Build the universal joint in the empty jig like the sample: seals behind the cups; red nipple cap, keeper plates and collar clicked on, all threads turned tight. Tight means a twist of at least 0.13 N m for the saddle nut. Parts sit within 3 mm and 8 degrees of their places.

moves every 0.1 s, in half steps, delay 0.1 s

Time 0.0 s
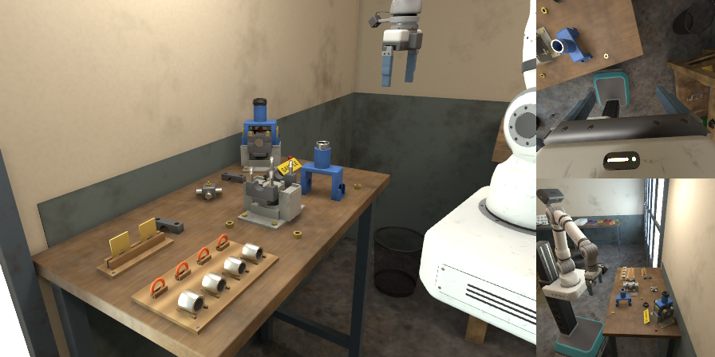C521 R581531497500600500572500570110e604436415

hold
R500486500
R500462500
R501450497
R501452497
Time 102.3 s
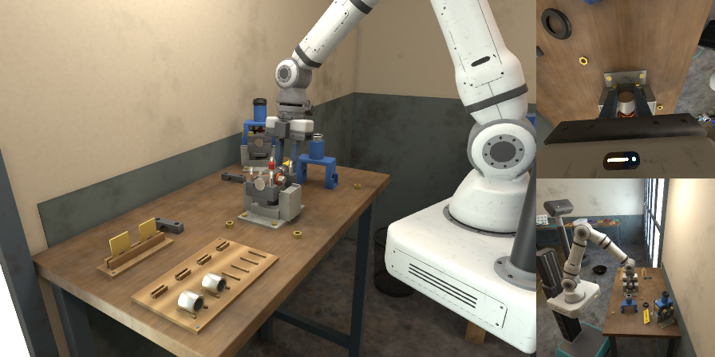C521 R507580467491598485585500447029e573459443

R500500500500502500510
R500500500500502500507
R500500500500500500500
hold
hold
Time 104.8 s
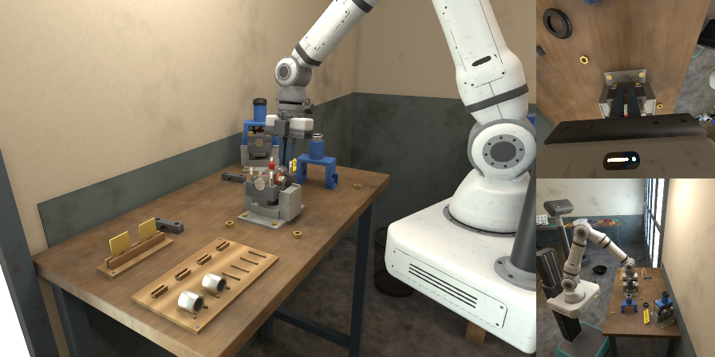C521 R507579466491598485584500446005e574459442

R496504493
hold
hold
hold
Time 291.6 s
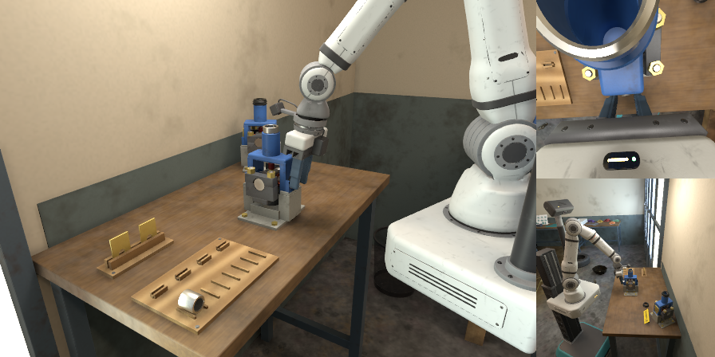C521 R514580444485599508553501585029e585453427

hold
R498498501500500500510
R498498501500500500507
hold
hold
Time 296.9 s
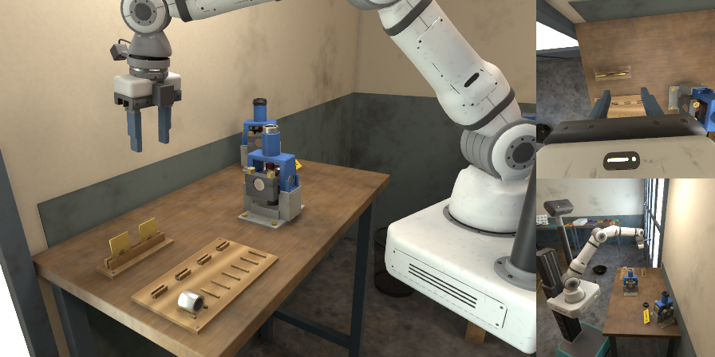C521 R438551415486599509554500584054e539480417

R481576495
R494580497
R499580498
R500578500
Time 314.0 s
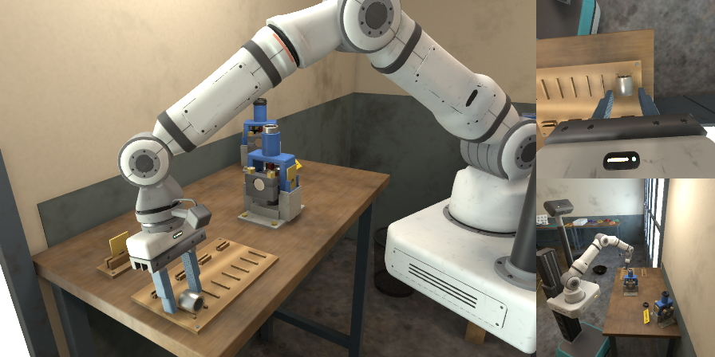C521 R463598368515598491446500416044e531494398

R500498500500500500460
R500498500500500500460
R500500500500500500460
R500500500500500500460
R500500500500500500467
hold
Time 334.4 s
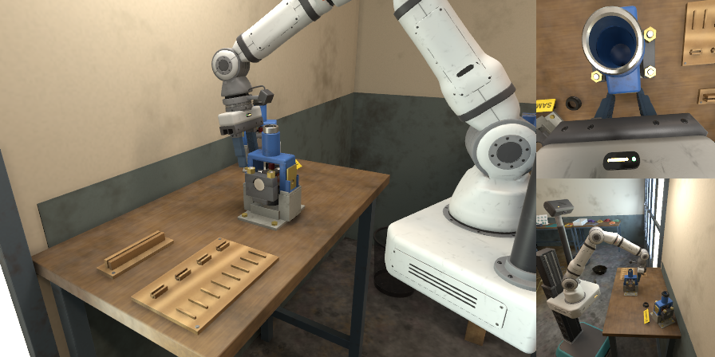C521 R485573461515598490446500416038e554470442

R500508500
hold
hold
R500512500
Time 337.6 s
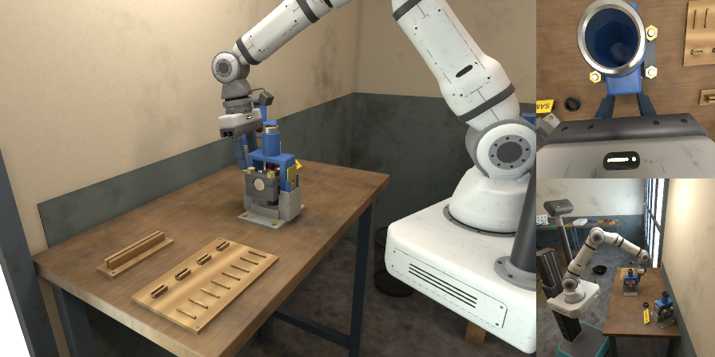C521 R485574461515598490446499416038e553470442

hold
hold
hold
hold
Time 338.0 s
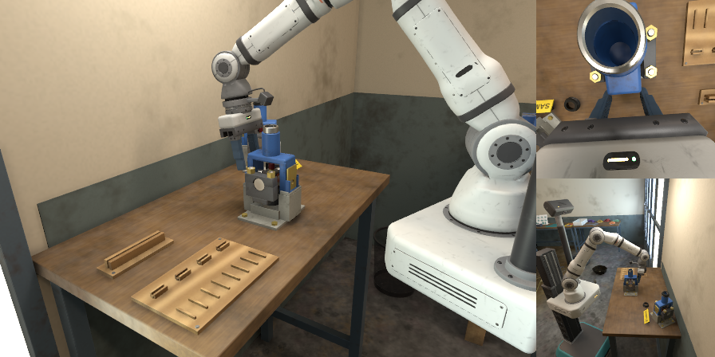C521 R485574461515598490446499416050e553470442

hold
R491480505
R485458511500502500514
R489446518501508502500
R497452527501518502500
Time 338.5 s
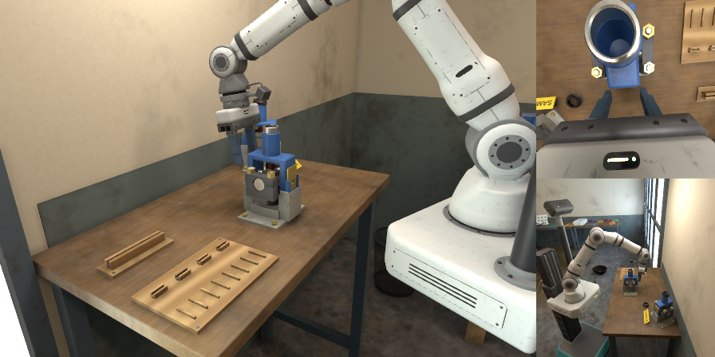C521 R483570462515598490446499416053e554470442

R512488553505544504500
R522530579508568507500
R529550594508580507500
R530552596510584506500
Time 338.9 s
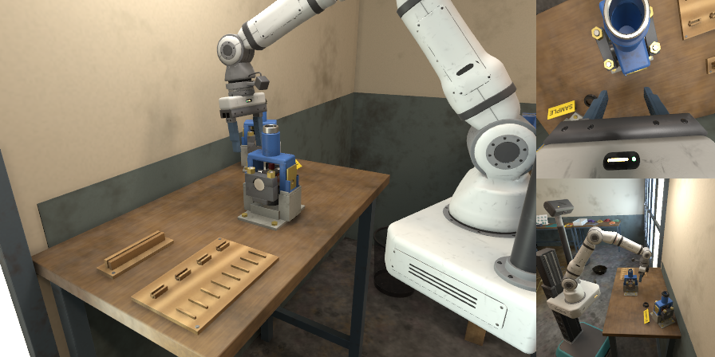C521 R486569476507599490418500443064e558469448

R531552598511584503500
R531550598513584502500
R530550593512582500500
R528548581511574498500
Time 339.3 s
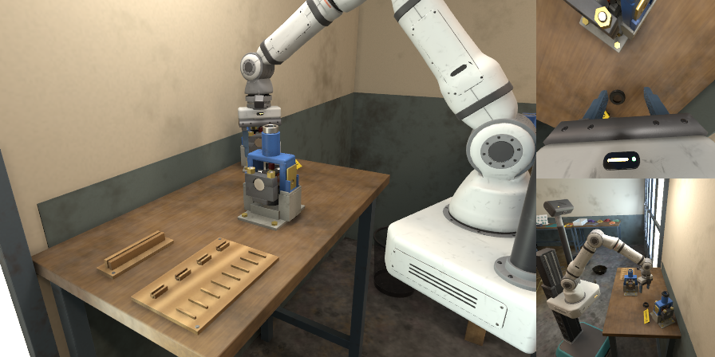C521 R493580497500600495400500503064e559472458

R518546552508546498500
R506540522504516500500
R500524504
hold
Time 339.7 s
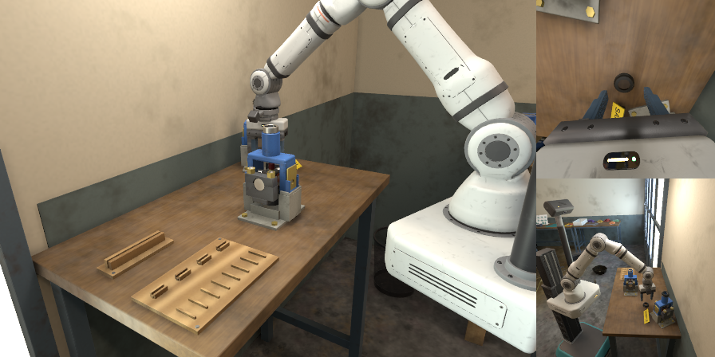C521 R496589507500600499405500531064e557475462

R502500499
hold
hold
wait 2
R503518498
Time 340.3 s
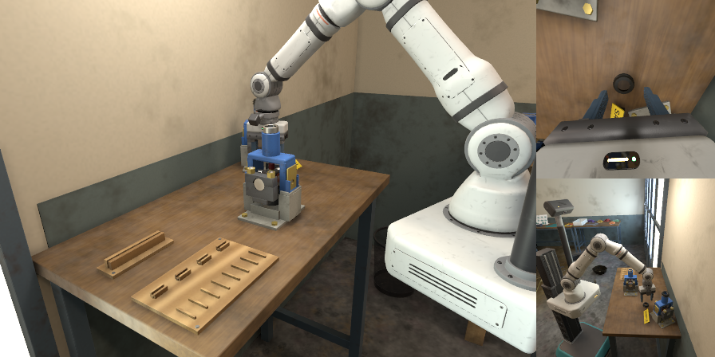C521 R496590507500600500405500530064e557475462

R505538497
R503546498
R502542499
R502534499
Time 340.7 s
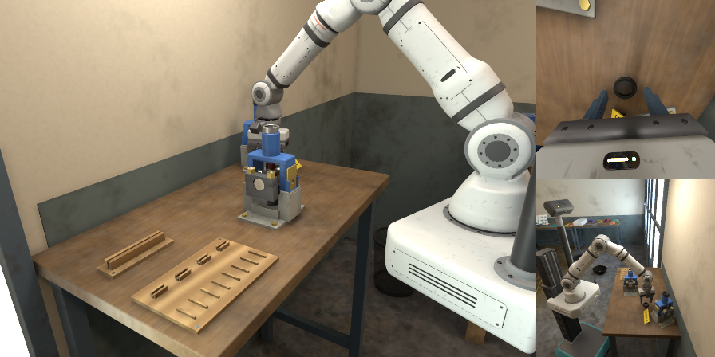C521 R497596506500600500405500530064e555478464

R501524497
R500512500
hold
hold
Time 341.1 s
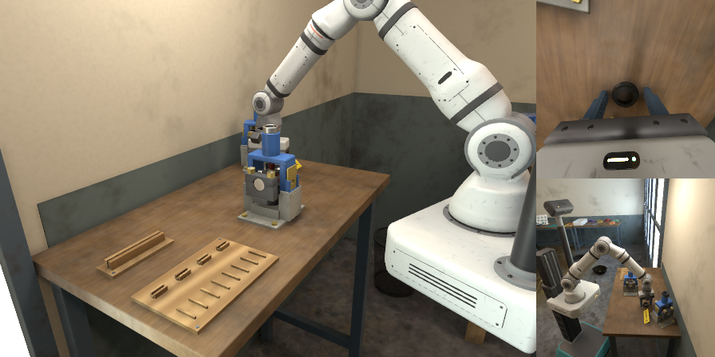C521 R497602506500600500405500530064e553480465

R500498500500500500478
hold
hold
hold
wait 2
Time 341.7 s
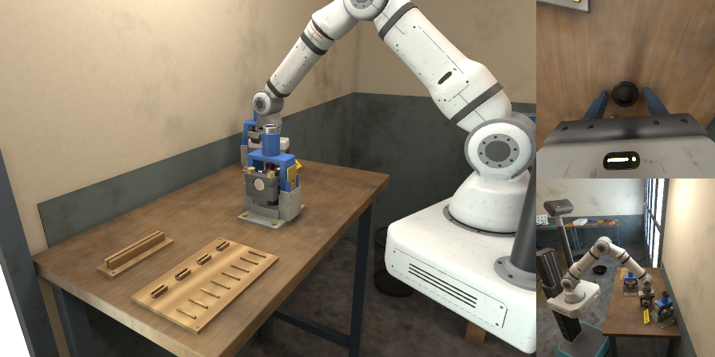C521 R497602506500600500405500530064e553480465

hold
hold
hold
hold
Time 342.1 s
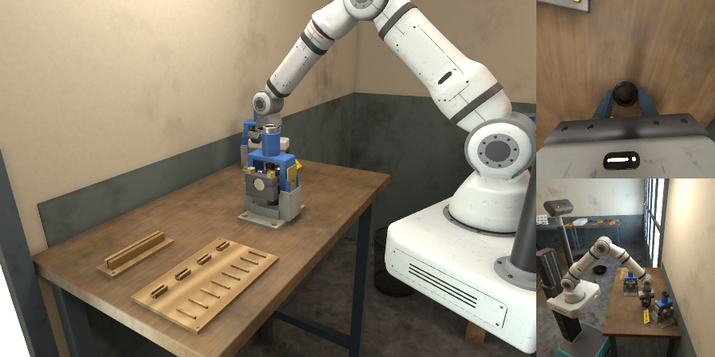C521 R497602506500600500405500530043e553480465

R500476500
R500448500
R501418497
R501398497
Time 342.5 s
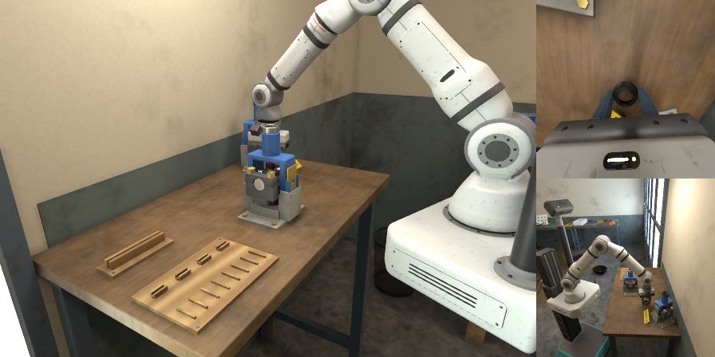C521 R497594506500600500405500530043e555478464

R502386499
R502384496
R502386480
R501394458
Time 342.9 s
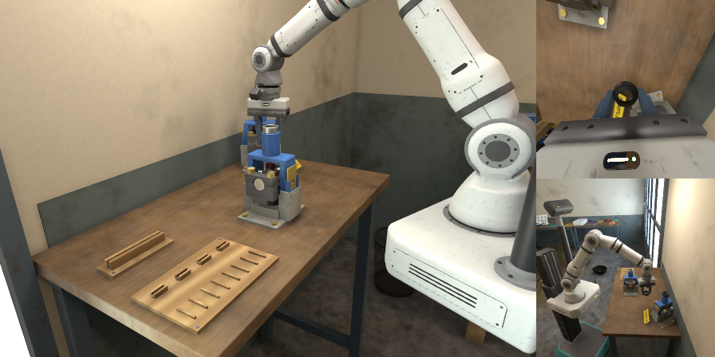C521 R497570505500600500405500530043e563469458

R501414430
R503432408
R503448397
R503454392
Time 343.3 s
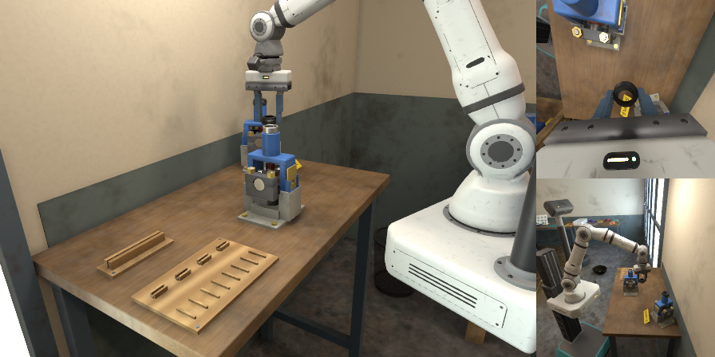C521 R497551486500600500405500530043e574459443

R504458390
R505458391
R504460394
R503466401
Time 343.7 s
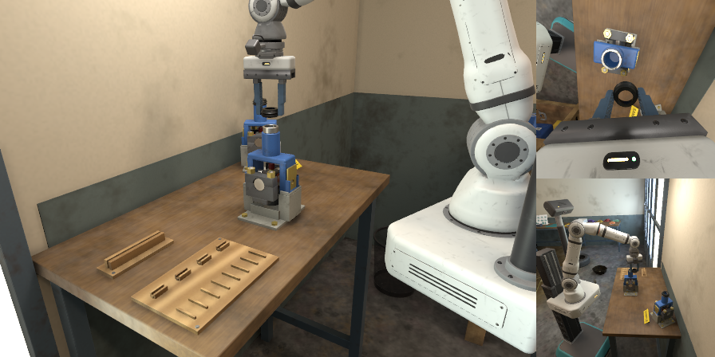C521 R498542463500600500405500530043e582455433

R502494432
R502520467
R498522489
hold
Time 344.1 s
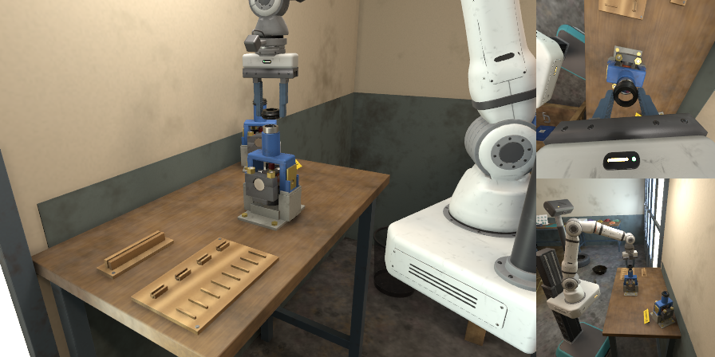C521 R498543453500600500405500530043e584454430

hold
hold
hold
hold
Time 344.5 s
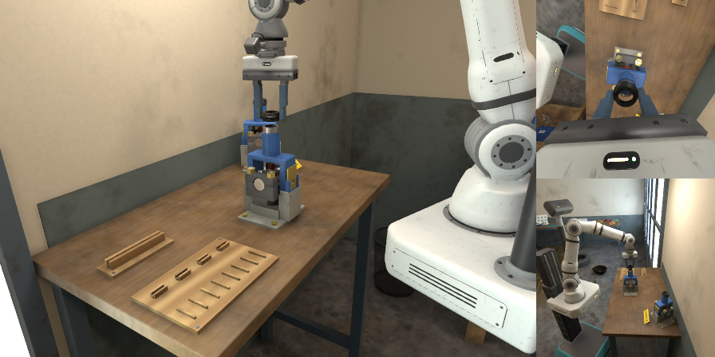C521 R498543453500600500405500530043e583454430

hold
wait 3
R498510501
R497522499501502502500
R497524499
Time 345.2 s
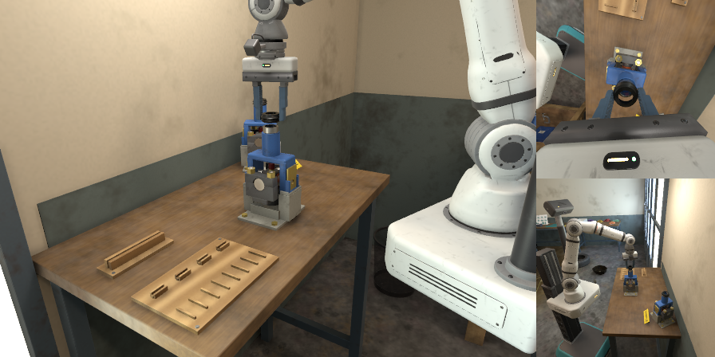C521 R498545453500600500405500530043e583454430

R500518500
R500514500
R500514500
R500508500
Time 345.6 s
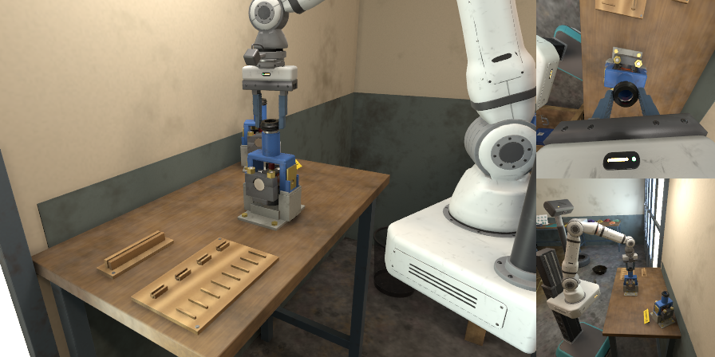C521 R498549453499600500405499531044e582454430

hold
R500500500
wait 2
R500500500498500501490
R500500500498500501490
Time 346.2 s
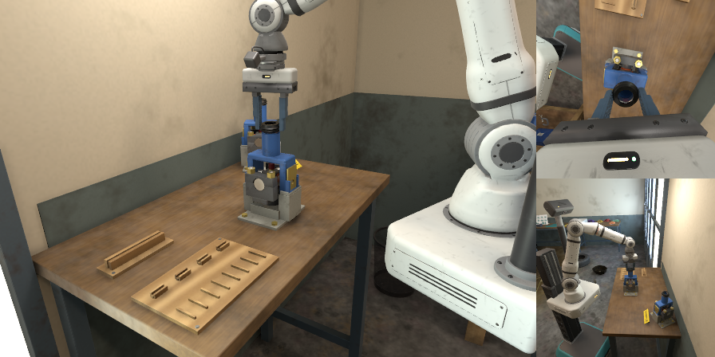C521 R498550453499600500405499531045e581455431

R500500500500500500490
hold
hold
R499504498498500501500
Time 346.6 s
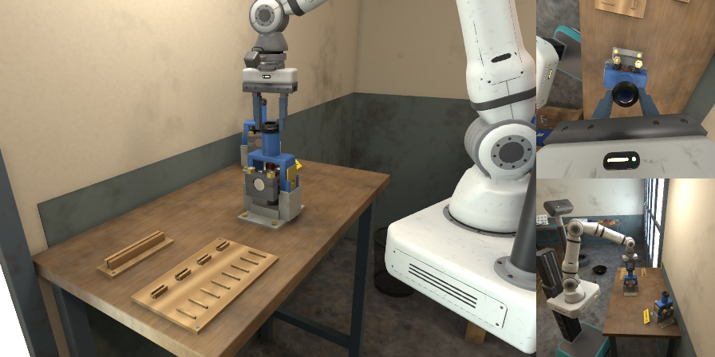C521 R498550453499600500405499531045e581455431

R499510498497500502500
R499514498495500503500
R499518498494500501500
R499522498494500501500
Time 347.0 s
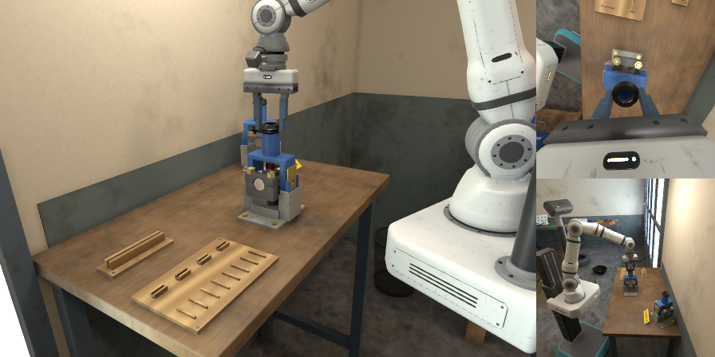C521 R498550453497600497405498531045e582454431

R499524498494500501500
R498526497
hold
hold
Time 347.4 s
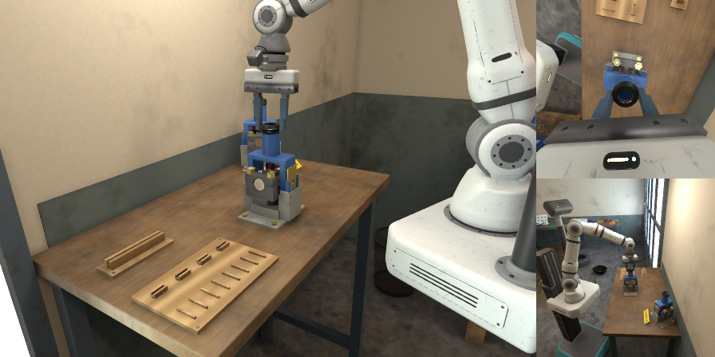C521 R498550453496600494405498531045e582454431

hold
hold
R499512498
R500502500
R500498500
R500496500
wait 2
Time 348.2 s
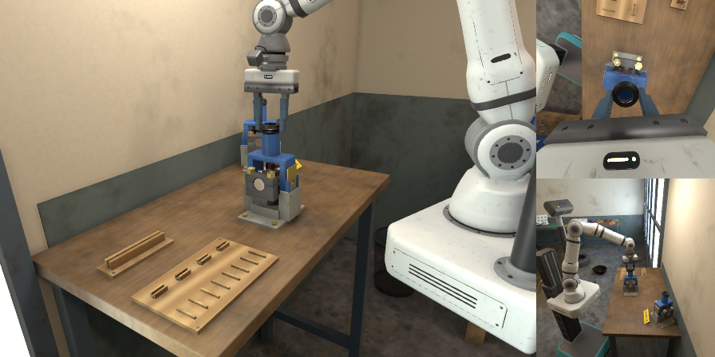C521 R498550453496600494405498531045e582454431

hold
hold
hold
R500498500
hold
R500500500
R500500500497500499517
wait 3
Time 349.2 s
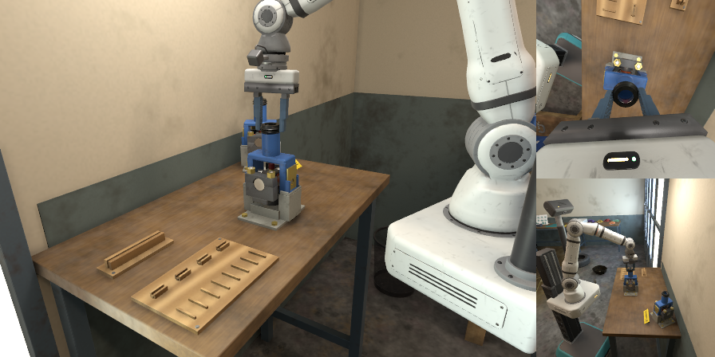C521 R498550453496600494405498531052e582454431

R500500500500500500500
hold
hold
hold
R500480500
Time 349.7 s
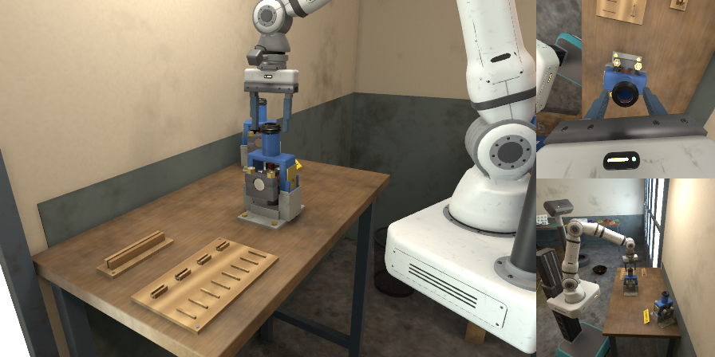C521 R498550453496600494405498531062e582454431

R503458498500500500518
R518444495
R534440492
R549440488
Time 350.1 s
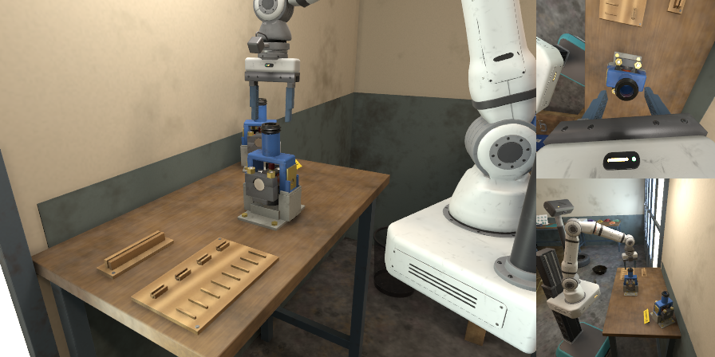C521 R500541452496600494405498531076e589453429

R552444486
R543456487
R532470491
R516484496
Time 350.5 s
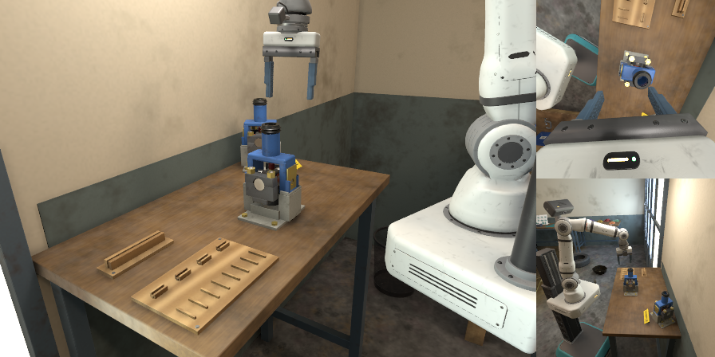C521 R510530450496600494405498531080e600451426

hold
hold
hold
hold
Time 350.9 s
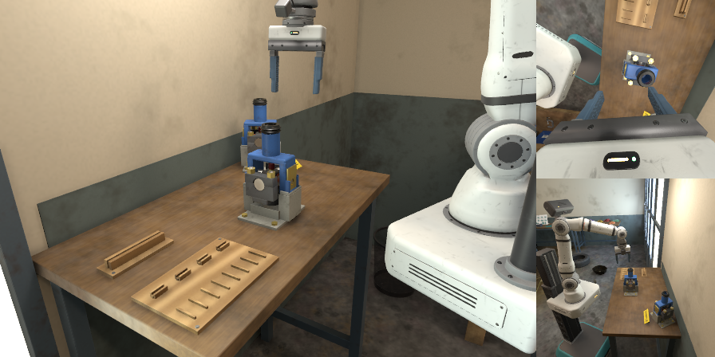C521 R511529449496600494405498531080e601450426

hold
hold
hold
hold
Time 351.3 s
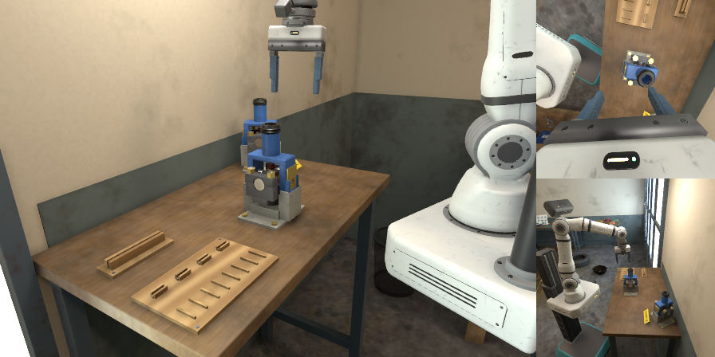C521 R511529449496600494405498531080e600451426

hold
hold
hold
hold
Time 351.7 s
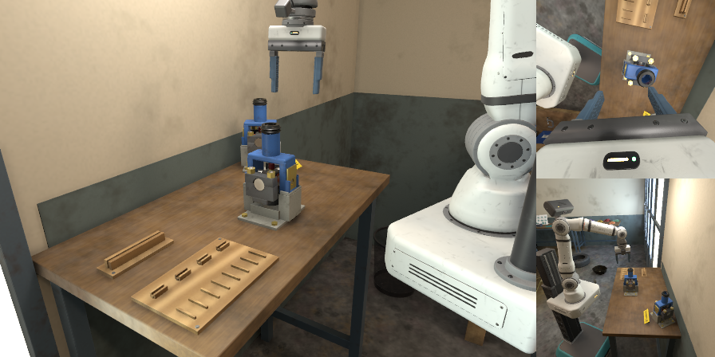C521 R511529449496600494405498531080e600451426

done
